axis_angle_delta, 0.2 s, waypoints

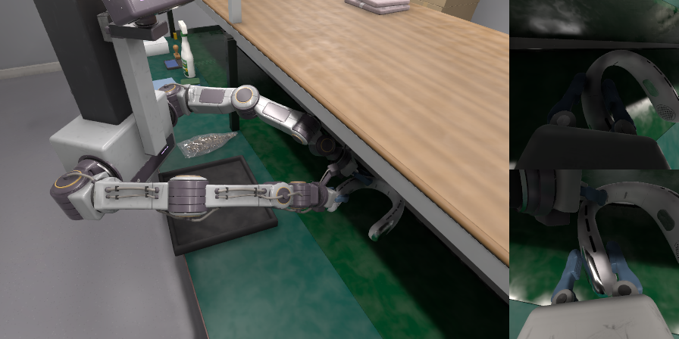R 617 85 101, 56 67 -49, 82 -54 21, 36. L 695 182 102, 82 6 -56, 21 -95 21, 22. Base. Camera 566 -588 757, -21 72 -66, 96 28 0

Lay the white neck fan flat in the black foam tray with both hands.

right position: 0.2 -0.2 0.4; rotation: 0.37 -0.42 -0.83 0.9; gripper: 2.6
left position: 0.0 0.1 0.3; rotation: -0.57 -0.58 -0.58 0.2; gripper: 0.0
base: 0.0 0.0 0.0
